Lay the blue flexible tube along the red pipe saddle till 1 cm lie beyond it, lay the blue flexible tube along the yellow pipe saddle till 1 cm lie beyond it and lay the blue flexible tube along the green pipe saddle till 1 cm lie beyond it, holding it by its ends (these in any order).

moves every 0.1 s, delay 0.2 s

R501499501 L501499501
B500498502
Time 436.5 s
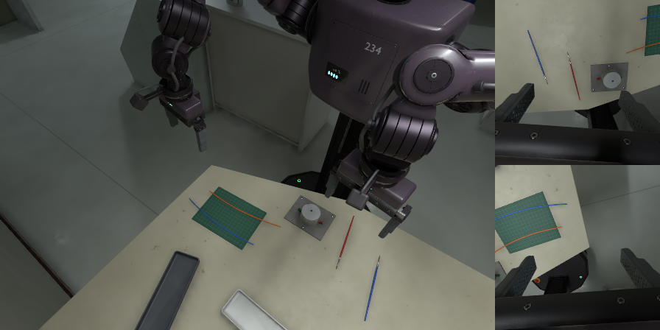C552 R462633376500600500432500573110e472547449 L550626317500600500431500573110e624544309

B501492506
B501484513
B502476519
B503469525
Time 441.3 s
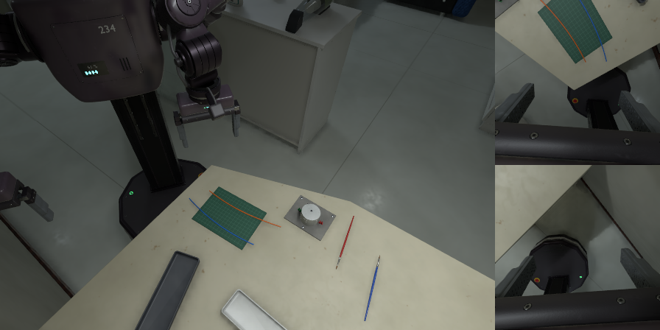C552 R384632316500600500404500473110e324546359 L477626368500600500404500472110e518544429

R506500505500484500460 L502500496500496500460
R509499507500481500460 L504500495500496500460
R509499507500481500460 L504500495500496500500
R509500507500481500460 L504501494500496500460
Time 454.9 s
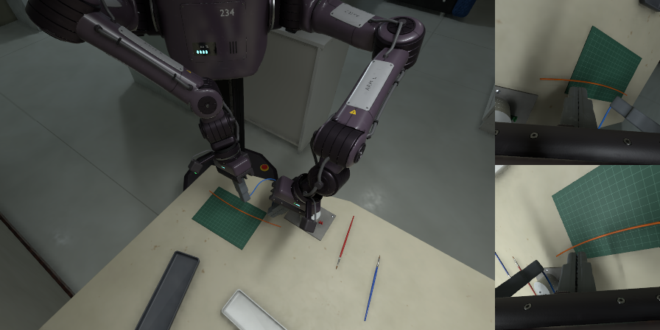C552 R502667349529587461448549570000e427555380 L518667338453587511415451520000e587584395

B515551482
B513545484
B510536487
B507525491
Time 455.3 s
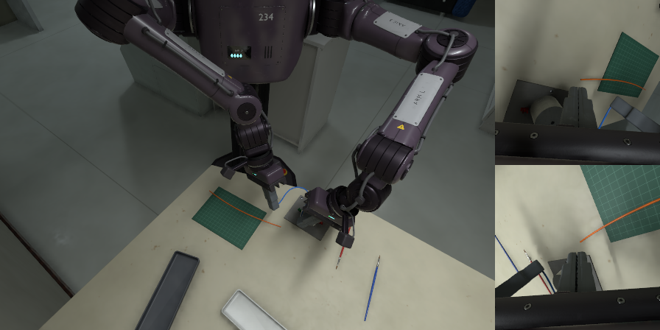C552 R520667343527588460451548573000e445555378 L535667331453587514417451525000e605584384

B504512495
hold
hold
hold
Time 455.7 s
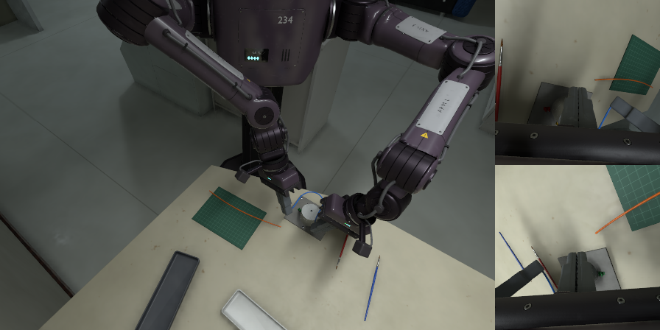C552 R524667340526588459453548574000e450555377 L539667329453587515417451526000e611584380

hold
hold
hold
hold
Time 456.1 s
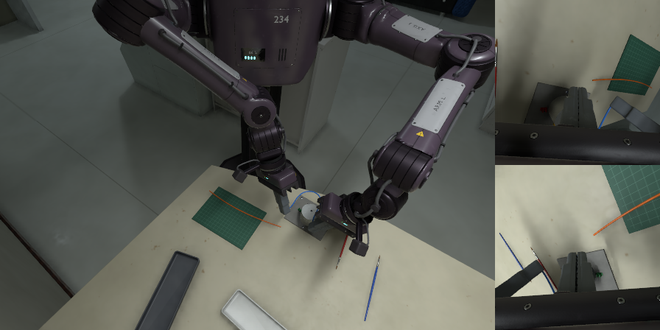C552 R524667341526588460453548574000e450555377 L539667329453587515417451526000e611584380

hold
R500500500499495500500e493507497 L499500501498507500500
R502501498499489501500e487513495 L500501500497515501500
R502503497499487501500e486516495 L500503500496517501500
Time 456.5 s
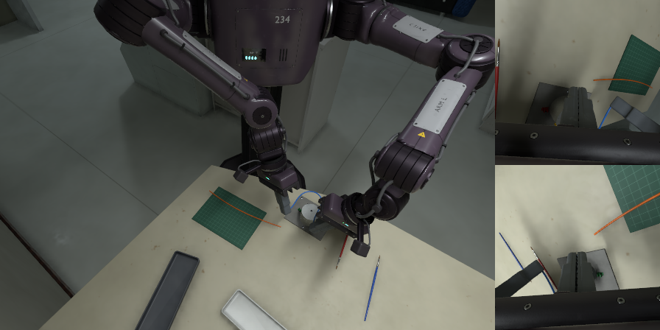C552 R524667340527587460450549572000e449556377 L539667329454587516418451530000e610584380

R502504498498488501500e488517495 L500505500496517501500
R502508499498488501500 L500508500496517500500
R503512498499487501500 L500511501496517500500
R502517498499487501500 L501517501496517501500
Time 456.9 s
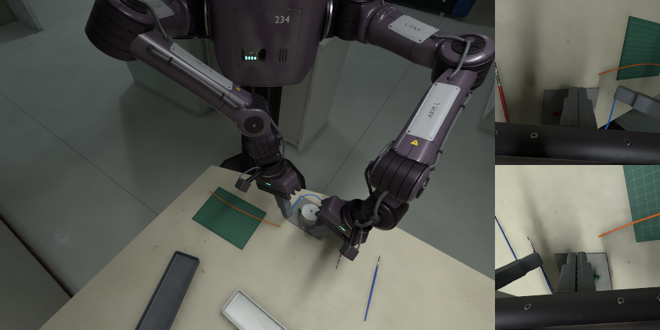C552 R525670339533587464437549560000e444562375 L539670328457588522430452553000e603582376

R502518499498489501500 L501519500496515501500
R501512500499493501500 L500512500498509500500
hold
hold
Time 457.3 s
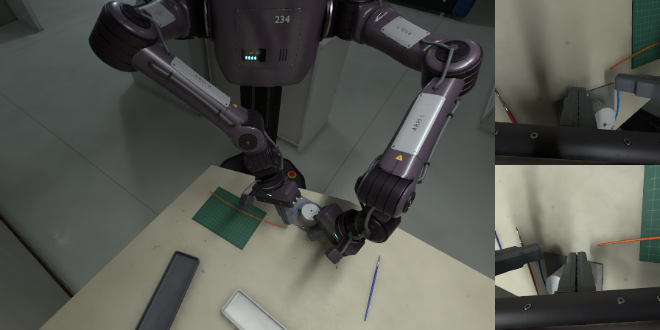C552 R526677338537587468427548548000e445566373 L539677328462588527444454569000e597583373

hold
L500499502500500500500
hold
R499502500499499501500 L499502501497503501500
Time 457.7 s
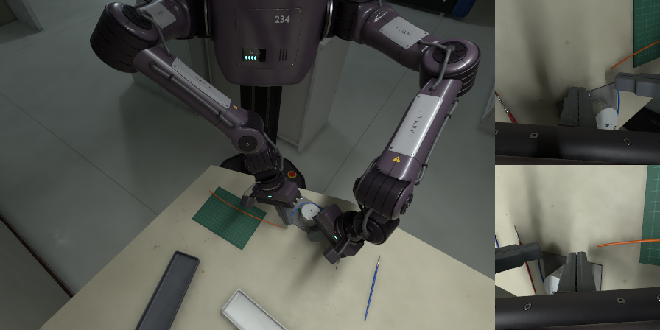C552 R526677338537587468427548548000e445566373 L540677328462588527444455569000e597583373

R500506500496497502500 L499506501492508504500
R500507500495496503500 L499508501491508504500
R500505500496498502500 L499506501494504503500
R499503500497499501500 L499503501496501502500
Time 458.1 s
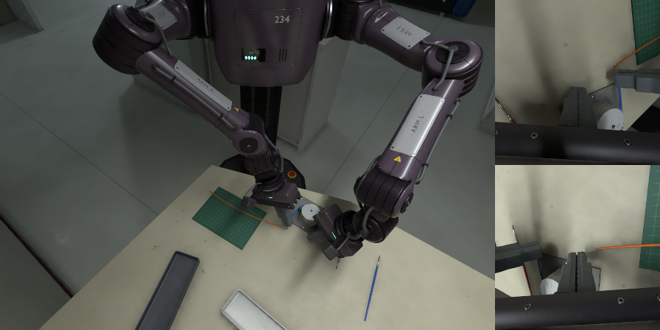C552 R526679338536587466424548543000e447567373 L539679328460589523452459577000e600584374

R499502501498500501500 L499501501497500501500
R499501501499502502500 L499501501498498501500
R498501500499506501500 L499501500499495501500
R499501501499508501500 L500502500499492500500
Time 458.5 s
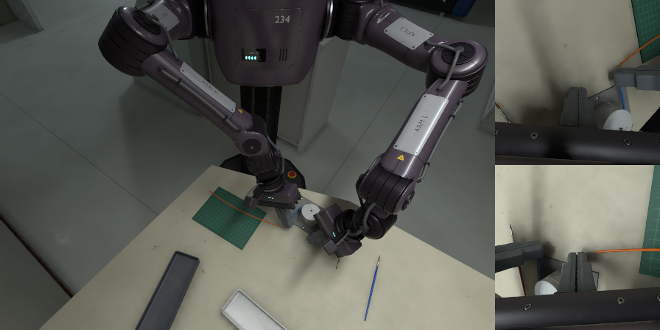C552 R526680338533587463423548542000e449567372 L539681328458589519453461579000e603585376

R499502502499508501500 L500502500499491500500
R499501501499507501500 L500501501499492500500
R498501500499506501500 L499500500499494500500
R498500500499505500500 L499500500499496500500
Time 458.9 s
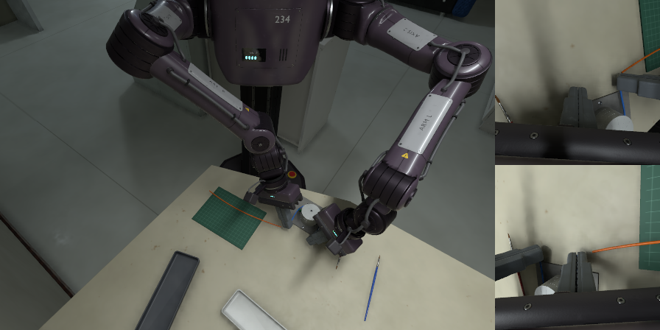C552 R526681338527587458428547551000e452568372 L539682327456589512444462573000e607587378

hold
R498499500500500500500 L498499500500500500500
R498499500500499500500 L498499500500501500500
R498499499500499500500 L499499500
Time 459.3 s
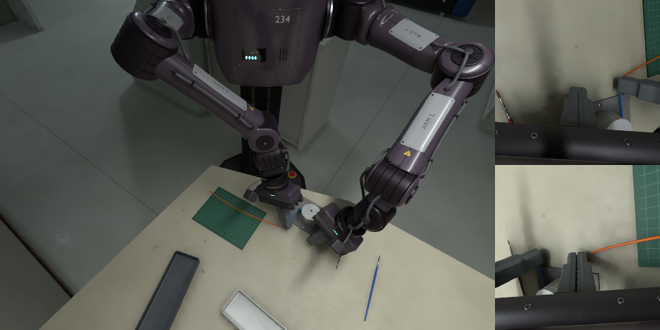C552 R525682337525587457430547553000e453569372 L539682327455589510441462572000e608588379

R499499500500499500500 L499499500500501500500
hold
hold
hold
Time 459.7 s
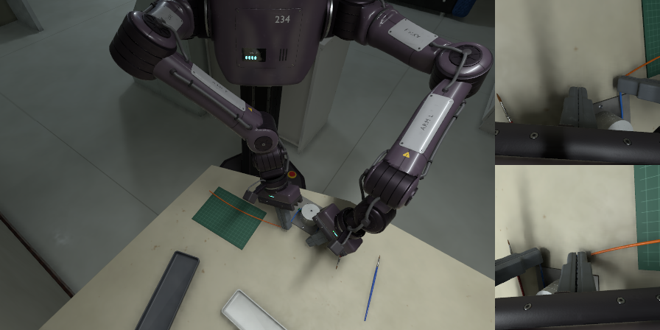C552 R525681337526587457429547552000e453569372 L539682326455589511442462572000e607588378

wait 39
R499498500500500500512 L499498501500500500513
hold
R499498501 L499498501
hold
hold
hold
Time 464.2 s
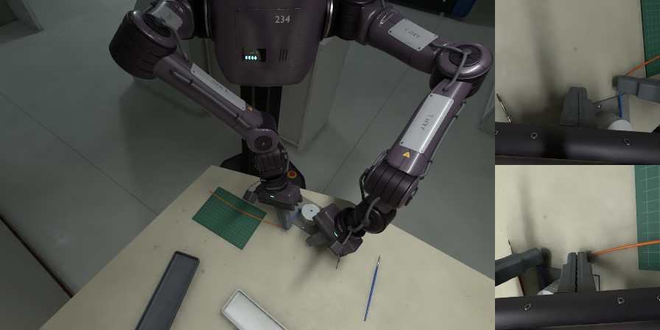C552 R525681337526587457429547552012e452568372 L539681326455589511442462572007e607587378

hold
hold
R497498503501500498500 L502498500501500499500
R494496505503500497500 L504495498503500498500
R492491506504500496500 L506490496506500497500
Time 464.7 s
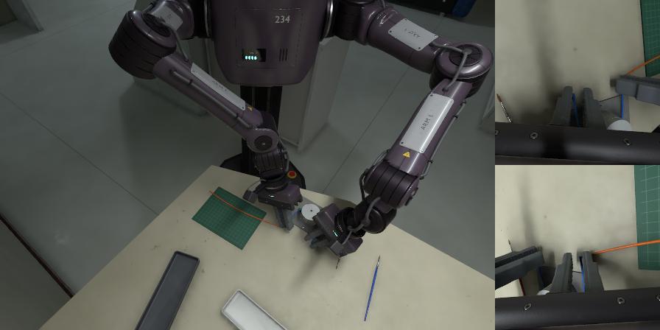C552 R525681337527587458429547553012e451568372 L540681326456589512442462572013e607587378

R492485508506500495521 L508485496507500496520
R496477512506500498500 L511477502505497495500e492484498
R502471518506500502500 L514470510503493494500e509479507
R508471527508500504500 L521470518502490491500
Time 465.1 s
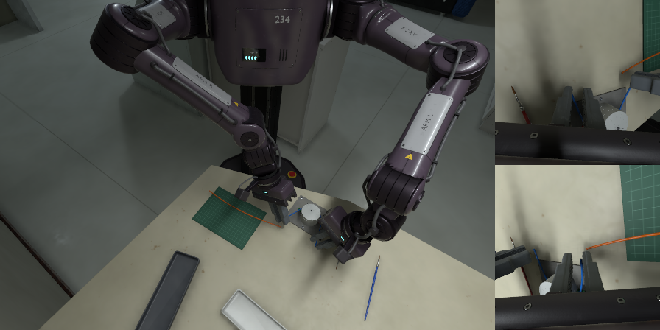C552 R522675340531588465432547557018e444564374 L543675325461590518438459567013e603582376

R511474532510501506500 L525474521502489489500
R509482530509501506500 L524481519503489489500
R507488525508501505500 L520488516503490491500
R503494514 L511494509501494495500
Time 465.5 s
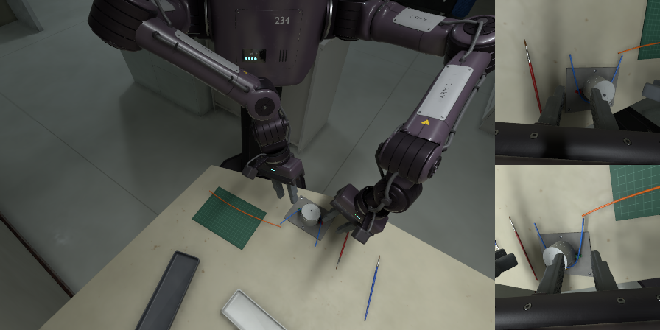C552 R526664353524594476429534562033e448556377 L554664332471595515423468555033e612575383

R500498505502500501500 L502497503500499498500
hold
hold
hold
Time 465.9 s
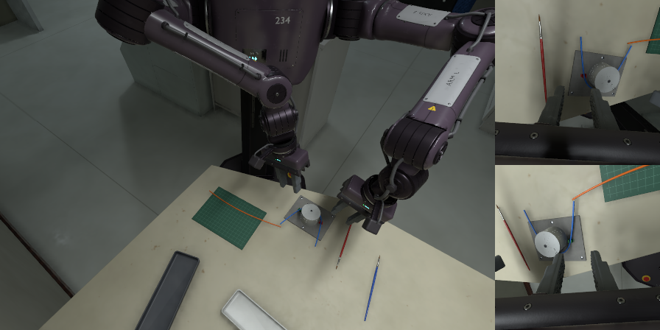C552 R527662356522596481429529564033e449555377 L556662334475596515419471551033e613573384

hold
hold
hold
hold
hold
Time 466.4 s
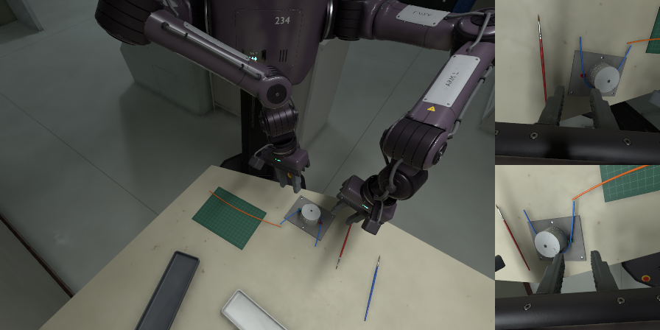C552 R527662356522596481429529564033e449556377 L556662334475596515419471551033e613573384

hold
hold
hold
hold
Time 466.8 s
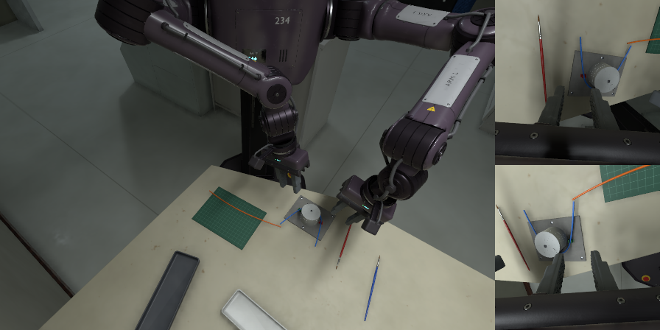C552 R527662356522596481429529564033e449556377 L556662334475596515419471551033e613573384

hold
hold
hold
hold
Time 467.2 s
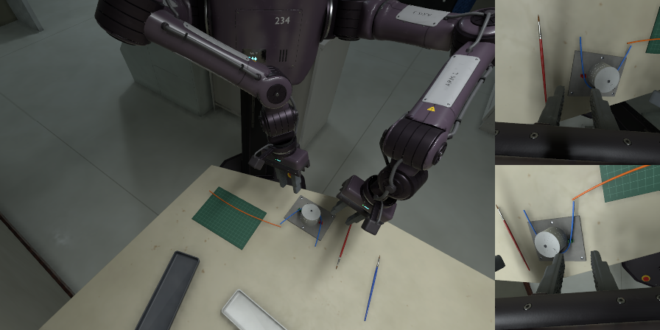C552 R527662356522596481429529564033e449556377 L556662334475596515419471551033e613573384

done
